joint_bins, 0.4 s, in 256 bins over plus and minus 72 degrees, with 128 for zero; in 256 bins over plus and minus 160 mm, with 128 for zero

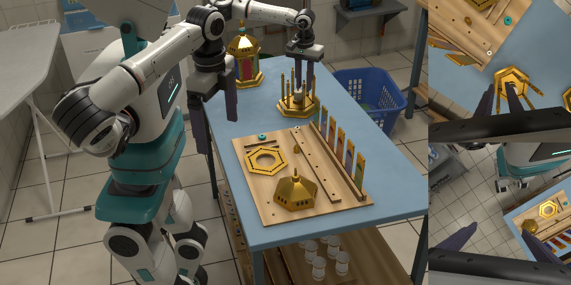R joints 155 48 -116 111 -43 100 -104, 320 -220 402, 0 0 -100, 32 95 0, 128. L joints 108 63 -117 76 -79 81 -104, 495 478 134, 0 0 -100, -92 40 0, 30. Torso joints 391. Base. Camera 534 -1049 982, -21 79 -58, 98 19 -10

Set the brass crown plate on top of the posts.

128 128 128 128 128 128 128 255 136 128 132 136 127 139 135 104 128 128 128 128
